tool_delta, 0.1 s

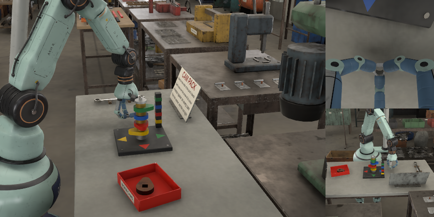R -145 610 1397, 1 100 1, -99 1 14, 14, tips 0 -16 131, 13 7 131, -13 7 131. Base. Camera 640, 0 38 92, 100 0 0

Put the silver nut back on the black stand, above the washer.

R501499495500500500486t500505497i493497495m507496495
